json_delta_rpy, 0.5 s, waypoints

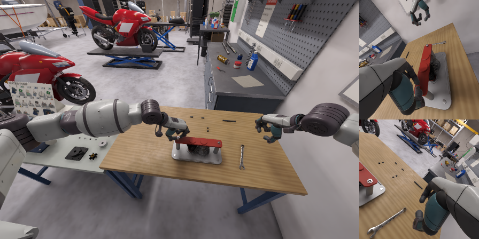R 593 -364 179, 0 -1 -100, 96 26 0, 13, tips 24 34 133, 26 82 136, 8 54 93. L 569 71 116, 1 1 -100, -52 86 0, 6, tips 24 -39 133, 27 -77 135, 9 -54 92. Base. Camera 157 10 669, 71 9 -70, 12 -99 0

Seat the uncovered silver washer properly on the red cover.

{"right": {"position": {"x": 0.2, "y": -0.4, "z": -0.4}, "thumb": {"thumb_x": 0.3, "thumb_y": -0.2, "thumb_z": 0.3}, "index": {"index_x": 0.5, "index_y": 0.7, "index_z": -0.2}, "middle": {"middle_x": -0.3, "middle_y": 0.0, "middle_z": -0.3}}, "left": {"position": {"x": 0.2, "y": -1.9, "z": 0.4}, "rotation": {"roll": -0.4, "pitch": 0.4, "yaw": -43.1}, "thumb": {"thumb_x": 0.1, "thumb_y": -0.1, "thumb_z": 0.0}, "index": {"index_x": 0.4, "index_y": -0.6, "index_z": 0.0}, "middle": {"middle_x": 0.0, "middle_y": 0.3, "middle_z": -0.4}}, "base": {"forward": -0.1, "left": 0.0, "turn_left": 0.0}}
